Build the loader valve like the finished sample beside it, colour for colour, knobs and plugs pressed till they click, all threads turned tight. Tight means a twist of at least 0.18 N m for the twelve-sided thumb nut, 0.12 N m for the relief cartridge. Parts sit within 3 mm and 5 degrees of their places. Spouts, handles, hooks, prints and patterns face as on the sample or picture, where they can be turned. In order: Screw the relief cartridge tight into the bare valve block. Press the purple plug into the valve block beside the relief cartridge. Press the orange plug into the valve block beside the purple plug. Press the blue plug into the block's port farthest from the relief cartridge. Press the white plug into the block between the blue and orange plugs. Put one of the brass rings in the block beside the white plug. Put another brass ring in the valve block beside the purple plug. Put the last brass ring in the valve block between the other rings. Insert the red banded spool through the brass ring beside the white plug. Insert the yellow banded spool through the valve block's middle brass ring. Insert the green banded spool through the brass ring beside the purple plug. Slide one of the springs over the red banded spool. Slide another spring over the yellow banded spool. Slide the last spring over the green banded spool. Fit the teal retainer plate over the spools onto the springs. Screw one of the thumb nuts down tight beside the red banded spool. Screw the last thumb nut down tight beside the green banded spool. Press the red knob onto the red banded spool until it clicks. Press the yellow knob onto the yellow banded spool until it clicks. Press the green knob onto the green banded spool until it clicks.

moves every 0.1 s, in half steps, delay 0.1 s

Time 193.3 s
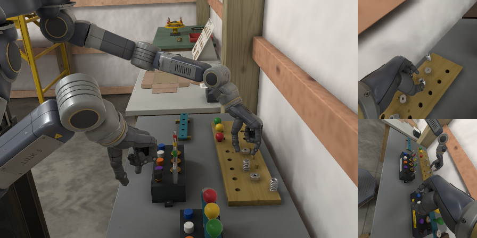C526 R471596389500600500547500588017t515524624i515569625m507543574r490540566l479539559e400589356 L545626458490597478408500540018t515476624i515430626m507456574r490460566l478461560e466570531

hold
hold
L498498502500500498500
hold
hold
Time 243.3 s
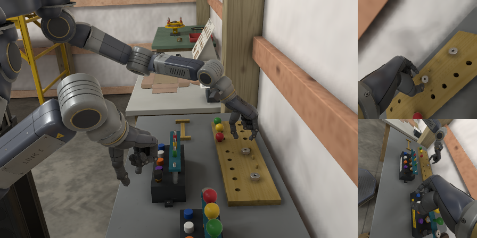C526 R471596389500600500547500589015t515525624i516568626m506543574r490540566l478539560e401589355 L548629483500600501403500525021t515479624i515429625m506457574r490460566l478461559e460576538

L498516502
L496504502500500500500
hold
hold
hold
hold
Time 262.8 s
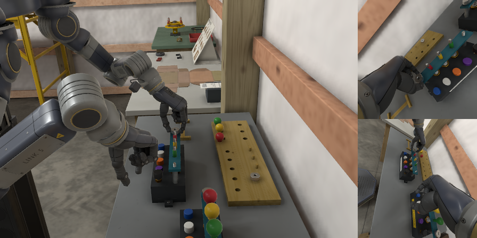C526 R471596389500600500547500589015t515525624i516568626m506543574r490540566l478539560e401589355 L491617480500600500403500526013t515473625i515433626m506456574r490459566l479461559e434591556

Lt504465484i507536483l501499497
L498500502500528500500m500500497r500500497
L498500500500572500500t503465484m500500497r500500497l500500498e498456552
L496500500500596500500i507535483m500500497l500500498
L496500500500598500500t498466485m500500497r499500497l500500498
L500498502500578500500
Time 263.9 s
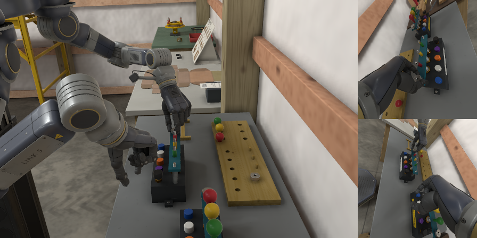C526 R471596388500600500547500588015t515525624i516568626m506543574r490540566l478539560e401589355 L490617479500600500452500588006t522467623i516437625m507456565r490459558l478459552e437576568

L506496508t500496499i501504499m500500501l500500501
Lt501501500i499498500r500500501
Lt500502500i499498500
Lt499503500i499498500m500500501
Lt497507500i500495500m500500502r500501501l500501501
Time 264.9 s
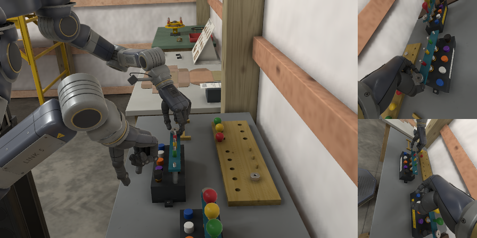C526 R471596389500600500547500589015t515525624i516568626m506543574r490540566l478539560e401589355 L491617481500600500426500567022t516478624i515427625m507456571r490461562l479460557e435581565

L500498500500436498500i500505500
Lt500495500i500505500
L498502502t500494500i500505500
Li500505500
Lt500500499i500503500
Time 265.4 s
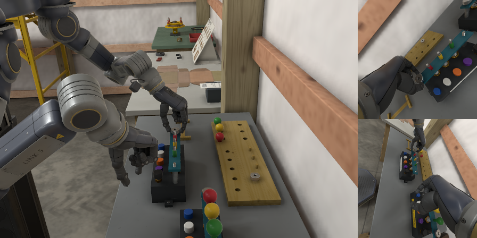C526 R471596389500600500547500589015t515525624i516568626m506543574r490540566l478539560e401589355 L491617480500600500403500526014t515474625i515433625m507457574r490460566l478461560e435589557

Lt501486496i502514496m500500499r500500499l501499499
Lt503473490i505527489m500500497r500500497l501500497
L498500500500506500500t504463484i507536483l501500497
L496500500500544500500i506534483m500500497r500500497e498470534
L496500500500584500500m500500497r500500497l501500497
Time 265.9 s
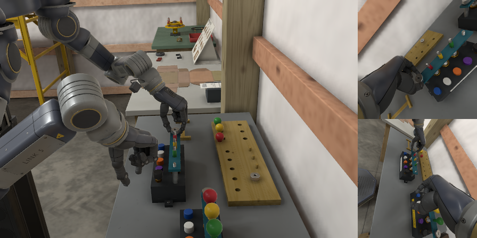C526 R471596389500600500547500589015t515525624i516568626m506543574r490540566l478539560e401589355 L491617480500600500404500528011t516471624i516435625m507456572r490460563l479461557e435589557

L496500500500598500500i507535483m500500497r500500497
L494500498500596500500t498465484m500500497r500500497l500500498
L494498496498568500500t494466485m500500497r500500497l500500498
L498498500498528500500t492468485i507536482m500500497l500500498
hold
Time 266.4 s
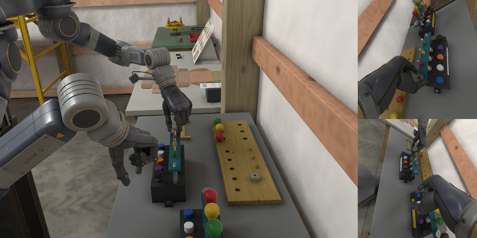C526 R471596389500600500547500589015t515525624i516568626m506543574r490540566l478539560e401589355 L491617480500600500449500586008t525468623i515435625m507456567r491460559l479461554e438575568

L498498502500502500500t490468485m500500497r499499498l500499499
hold
Lt498472488i506531485m500499499
Lt497486496i502514495r500500501
L506496508t501500500i500499500m500500501l500501501
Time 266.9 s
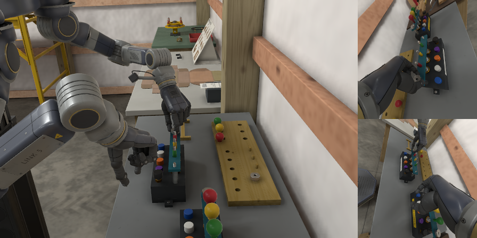C526 R471596389500600500547500589015t515525624i516568626m506543574r490540566l478539560e401589355 L490617479500600500452500588006t521468623i515438625m507456563r490459557l479460552e438575568

Lt499501500i500498500
Lt499502499i500498500
Lt498503500i500498500
Lt496507500i500494500m500501504r500500502l501500502
L500500504502472500500t494507500i500493500m499500506r500501504l501500503
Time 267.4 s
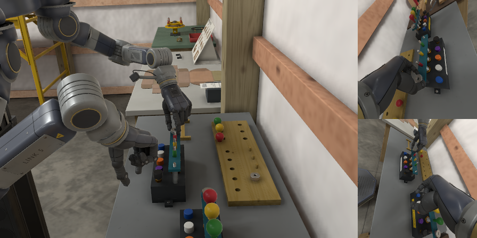C526 R471596389500600500547500589015t515525624i516568626m506543574r490540566l478539560e401589355 L491617480500600500452500588013t522472624i515433625m507456564r490460558l478461553e438574569

L496500502502438500500t495505500i500495500m499500506
L496498498500414500500i500499500m500500505l500500502
L498498498498402500500i500501500m500500504r500500502l500500502
L498498500500412498500t499495500i500504500m500500503r500499504l500500504
L500498500500450498500t499496500
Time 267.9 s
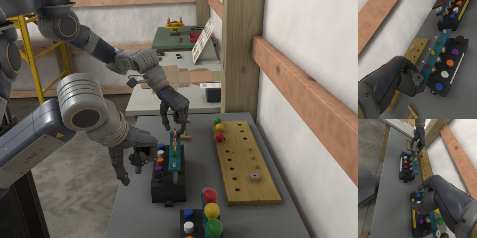C526 R471596389500600500547500589015t515525624i516568626m506543574r490540566l478539560e401589355 L491617480499600500412500547022t516479624i515427625m506457573r490460562l479461557e435584562

L500500500500484500500t499496500i499504500
Lt500497500i500504500
Li500504500
Lt500497500i500504500
Lt500502500i500502500
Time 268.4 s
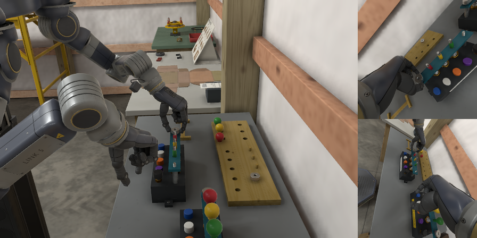C526 R471596389500600500547500589015t515525624i516568626m506543574r490540566l478539560e401589355 L491617480500600500403500526014t515474624i515433625m506457574r490459566l479461560e436588557

L498500502t501491498i502511497m500500499r500500499l500500499
L498500502500516500500t502476492i504524491m500500497r500500497l501500497
L496500502500558500500t504465485i506534483e494462544
L496500502500590500500i505533484m500500497r500500497l501499497
L496500500500596500500t501466486i506534484m500500497r500500497l501500497
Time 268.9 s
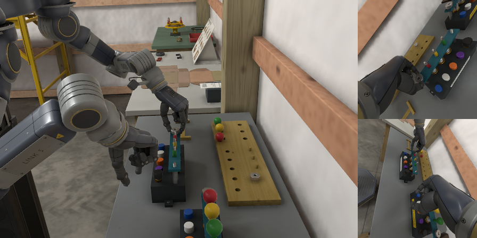C526 R471596389500600500547500589015t515525624i516568626m506543574r490540566l478539560e401589355 L491617480500600501415500552010t519471623i515435625m506457571r490460563l479461557e436584562

L494498498498588500500t496468487m500500497l500500498
L498498502498556498500m500500497r500500497l500500498
Lt492470487i506535483m500500497l500500498
L498498502t490471487i507535483m500500497r500499497l500499498
L504498506500500500500
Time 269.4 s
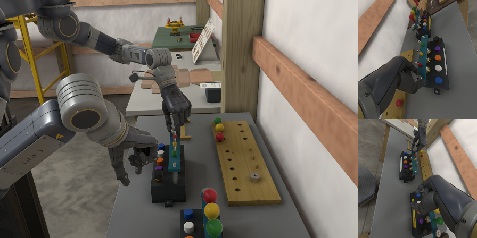C526 R471596389500600500547500589015t515525624i516568626m506543574r490540566l478539560e401589355 L490617479501600500452501588006t522468623i517437625m506457566r490460559l479460553e438573569

Lt493471486m500499498l500499498
Li506532484m500499498r499499499
Lt497476490i505526488
Lt497490497i502511497m500501500r500499500l500500501
L506496508t500501500i500499500m500501501r501501501
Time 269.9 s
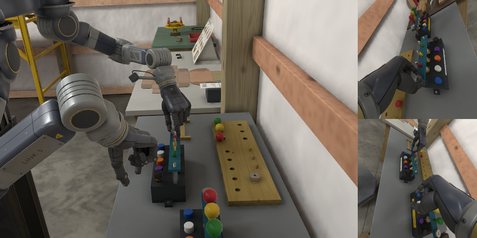C526 R471596389500600500547500589015t515525624i516568626m506543574r490540566l478539560e401589355 L490617479500600499452501588006t522468623i515437624m507456563r490458557l478459551e438573569

Lt499502500i500498500
Lt499502500i500498500m500500501
Lt498503500i500498500
L500498504502496500500t495507500i500494500m500500504r500501502l501501502
L498500502502466500500t492508501i499493500m500500506r500502503l500501504
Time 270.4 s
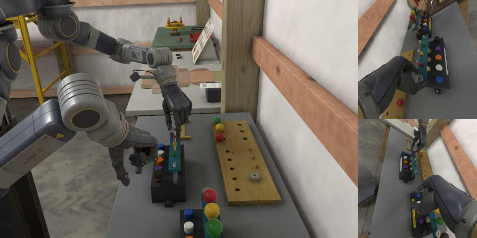C526 R471596389500600500547500589015t515525624i516568626m506543574r490540566l478539560e401589355 L491617480500600500451501587014t522473624i516432625m507456565r491459558l478459553e438573569

L496502500500432500500t494505501i499494500m500500506r499500505l500501503
L496500500500412500500i500499500m500500505r499500504
L498498500500400500500m500500504l500500502
L500496498500418498500t499494500i500504500r500500503l501500504e512546444
L500500500500458498500i500504500
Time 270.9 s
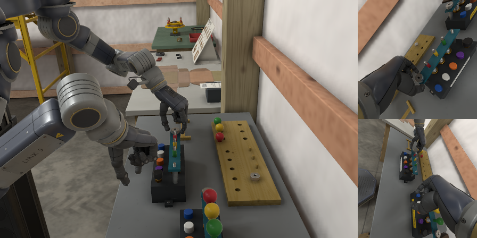C526 R471596389500600500547500589015t515525624i516568626m506543574r490540566l478539560e401589355 L491617480500600500407500536022t515479625i515427625m507457574r490460564l478461557e436583562

L498502502t500495500i500504500
Lt500495500i500504500
Lt500501500i500504500
Li500504500
Lt500493498i500505499
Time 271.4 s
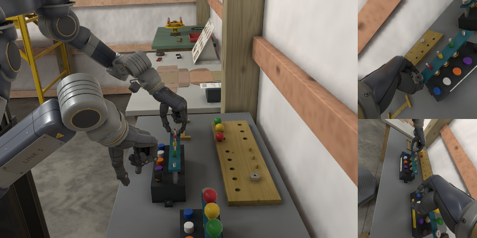C526 R471596389500600500547500589015t515525624i516568626m506543574r490540566l478539560e401589355 L491617480501600500403501526014t515474625i515432625m507457574r490460566l479461560e437586559

Lt502478493i503519494m500500498r500499498l500500498
L498500500500524500500t504466487i505531487m500500497r500500497
L498498500500566500500t504464484i506534484m500500497r500500497l501500497
L496498500500592502500t504464484m500500497r500500497
L496500500500596502500t500464484m500500497r500500497l501500498
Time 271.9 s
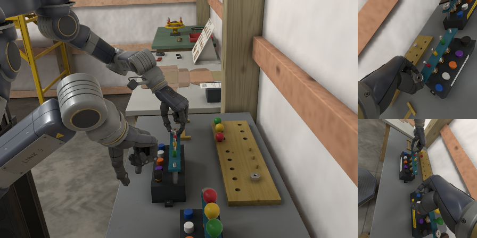C526 R471596389500600500546500589015t515525624i516568626m506543574r490540566l478539560e401589355 L491617481500600501416500555009t520470624i515434625m507457571r490460563l479461557e436582563

L494498498498584500500t496466485m500500497r500500497l500500498
L498496500498548498500t494467485i507534483m500500497r500500497l500500498e514466514
L500498500498518498500
L500498502t491468485i507534483m500500497r500499498l500499498
Li506531485m500500497r500499498l500499498
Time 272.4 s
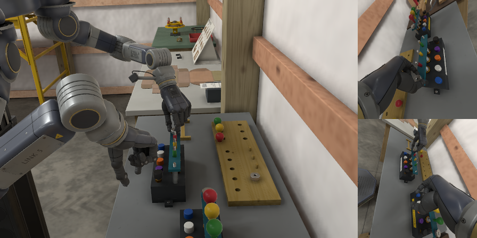C526 R471596389500600500547500588015t515525624i516568626m506543574r490540566l478539560e401589355 L490617479501600500452501588006t522468624i515437624m507457567r490460559l479460554e439571570

Lt496477491i504523491m500500498l500500499
L506496506t499493498i501507498m500500501r500501501l500501501
Lt501501500i500499500m500500502
Lt500502500i500498500
Lt499502500i500498500m500500501
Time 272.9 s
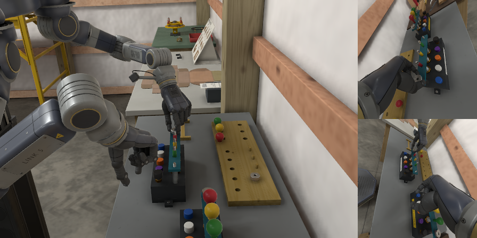C526 R471596389500600500547500589015t515525624i516568626m506543574r490540566l478539560e401589355 L491617480501600499452501588010t523470624i515435625m507457566r491460559l478461554e439570570

Lt498504500i500497500m500500501
L500498504502490500500t494508500i500493500m500500504r500500503l500500503e496510496
L498500504502458502500t492508500i500493501m499500506e480546484
L496502500500428502500t494504500i500496501m499500506r500500503l500500503
L496500500500408500500i500501500r500500502
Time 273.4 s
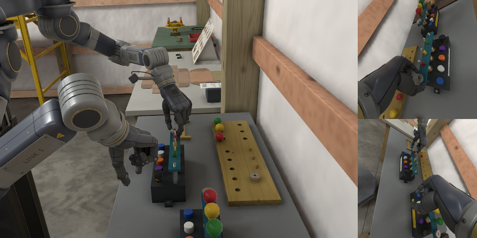C526 R471596389500600500547500589015t515525624i516568626m506543574r490540566l478539560e401589355 L491617480500600500435500576022t517479624i515427625m506457571r491460562l478461556e437575569

L498496500500398498500t499498500i500501500m500500502r499499504l501500503
L500496500500424498500t499495500i500505500
L500500500500466500500
Lt500496500i500505500r500500501
Lt500497500i500505500
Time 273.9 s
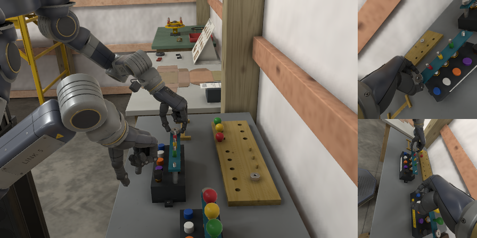C526 R471596389500600500547500589015t515525624i516568626m506543574r490540566l478539560e401589355 L491617480500600500403500526016t515475624i515431625m506457574r490460566l479461560e436587558

Lt500497500i500505500
Lt500501500i500505500
Lt501491498i501510497r500500499l500500499
Lt502477492i503523491m500500497r500500497l500500497
L496500502500532500500t504465485i506534483
L496500502500576500500t504465485i507534484m500500497r500500497l501500497
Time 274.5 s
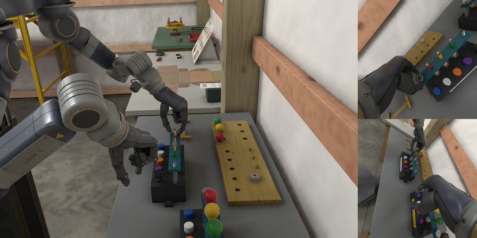C526 R471596389500600500547500589015t515525624i516568626m506543574r490540566l478539560e401589355 L491617480500600500403500526012t515473624i515435625m506457574r490460565l479461559e436587558

L496500502500596500500t503465485i507534483m500500497r500500497e504432560
L494500500500596500500t499466485i507535483m500500497l501499498
L494498496498578500500t494467485m500500497r500500497l500500498
L494498498498542500500t490469486i507536482m500500497l500500498
Lm500500497r500499497l500500498
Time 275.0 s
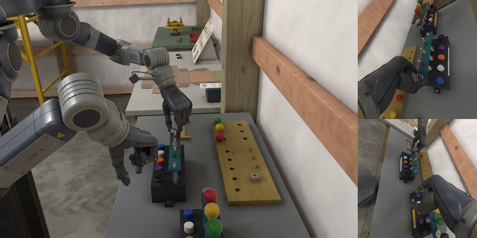C526 R471596389500600500547500589015t515525624i516568626m506543574r490540566l478539560e401589355 L491617480500600501442499582007t525468623i515435625m506457568r490460561l479460555e438573569

hold
L498498502t489469486i507536482m500499498r500499498l500499498
Lt495483494i504521492m500500499r500500499l500500499
L504496506t502498500i500501500m500500501r500501501l500500501
Lt504501500i499497500
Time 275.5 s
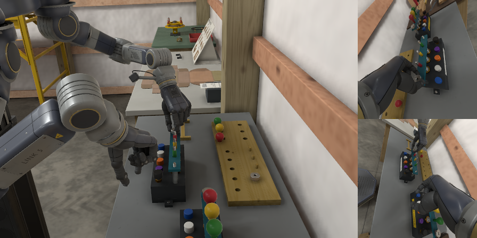C526 R471596389500600500547500589015t515525624i516568626m506543574r490540566l478539560e401589355 L490617479500600500452500588006t521468623i516437625m506456564r490459557l478460552e438573569

Lt502502500i499496500r500500501
Lt500503499i499496500
L498498502t497507500i500495500m500500502r500500502l500500501
Lt493508501i500495500m500500505l500500502
Lt492506501i500498500m500500506r500499504
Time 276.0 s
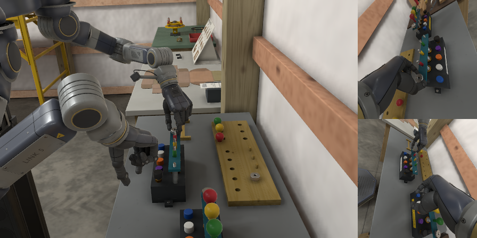C526 R471596389500600500546500589015t515525624i516568626m506543574r490540566l478539560e401589355 L491617480500600500452500588015t525473623i515430625m506456566r490460559l478460553e438573569

Lt494502500m500500505r500499504l500500502
Lt496500500m500500504r500500504
Ll500500502
L498500500r500500502
Ll500500502
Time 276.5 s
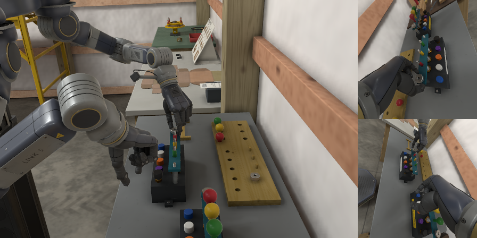C526 R471596389500600500547500589015t515525624i516568626m506543574r490540566l478539560e401589355 L491617480500600500452500588021t516478624i515428625m506457574r490460565l478460557e439573569

Ll501501503
Ll501501502
hold
R500500502t500497500i500503500 L498496500
R516506514500504500500t500495500i500505500 L496478502
R534514528500508500500t500495500 L492458510
R556522544500512500500i499503500 L482450538
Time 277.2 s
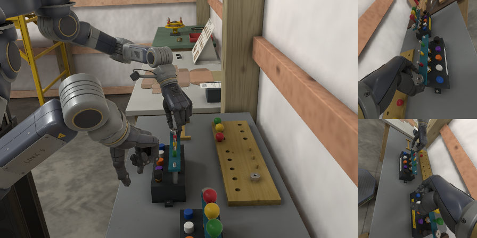C526 R473596390500600500548500588019t515523624i516571626m506544574r490540566l478539560e402589356 L491615480500600500452500588021t515478624i515428625m506457574r490459566l479461560e439572569

R572528556500514500500 L468450566e450474546
R580530562500516498500 L460456586e426476552
R582530564500518498500 L456464594500502500500e412482548
R582532562500518498500 L454470596e404486540
R582534562500518498500 L454472594e404488530
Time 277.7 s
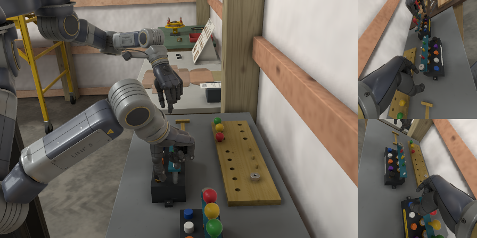C526 R492604404500600500559500581024t515520624i515574626m506544574r490540566l478539560e416589359 L483603498501600500452500588021t515478624i515428625m506457574r490459566l479461560e424566580

R584532562500518498500 L456472590e406490520
R584532560500518498500 L458474586500502502500e414490512
R584532560500518498500 L466480568e436492506
R584532562500518498500 L478486546e460494504
R584532560500518498500 L488494524
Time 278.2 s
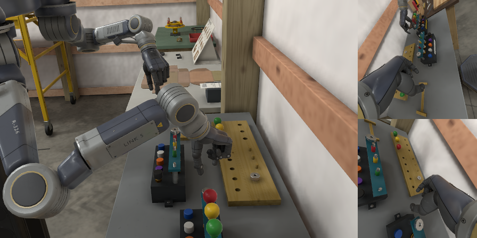C526 R515613421499600500571501570024t515520624i515574626m506544574r490540566l478539560e435587366 L472596521500600500453501588021t515478624i515428625m506457574r490459566l479461560e399564585

R584532560500518498500 L496498508
R584532560500518496500
R584536560500518496500
R578540556500518498500e558472566
R570544550502516498500e550472568
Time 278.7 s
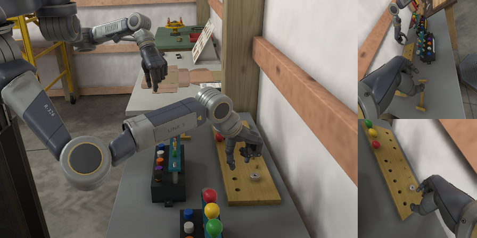C526 R539623438499600499581501558024t515520624i515574626m506544574r490540566l478539560e453582381 L471596524500600500453500588021t515478624i515428625m506457574r490459566l479461560e397563585

R546544532502512498500
R520540514500508498500
R506522502
R500506498
hold
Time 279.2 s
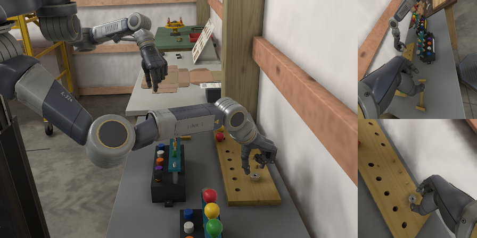C526 R549634446500600500586501550024t515520624i515574626m506544574r490540566l478539560e460579393 L471596524500600500453500588021t515478624i515428625m506457574r490459566l479461560e396563585

hold
hold
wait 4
R498498496
L498498498
hold
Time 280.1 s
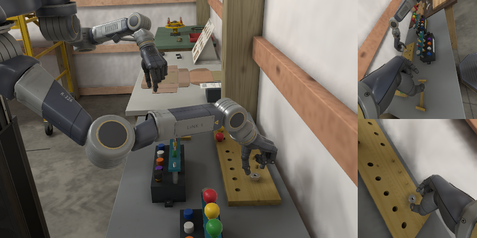C526 R550634446500600500586500550024t515520624i515574626m506544574r490540566l478539560e460579393 L471596524500600500453500588021t515478624i515428625m506457574r490459566l479461560e397563585

hold
R498514498
R498530496t500505500i500495500
R496530498i500494500
R498520498t500505500i500494500
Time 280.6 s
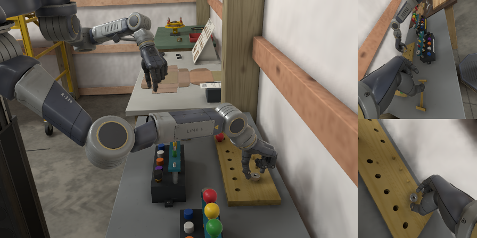C526 R550638445500600500587500550020t515522624i515571626m506544574r490540566l478539560e460580394 L471595524500600500453500588021t515478624i515428625m506457574r490459566l479461560e397563585

Rt500504500i500494500
Rt500504500i500494500
Rt500501500i500499500
Rt500506499i501493498m500500499r500500499
Rt501512497i502487496m500500497r500500497l501500497
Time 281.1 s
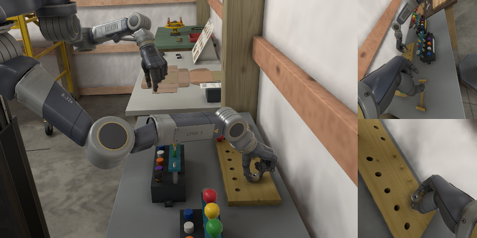C526 R550640445500600500586500550014t515526625i515567626m506544574r490540566l478539560e460580394 L471595524500600500453500588021t515478624i515428625m506457574r490459566l479461560e397563585

Rt502517495i503482494
Ri502484495m500500497r500500497
Rt501518495i502483495m500500497r500500497l501500498
Rt501512497i502488497m500500497r500500497l500500498
Rt500507498i501492498m500500497r500500497l500500498
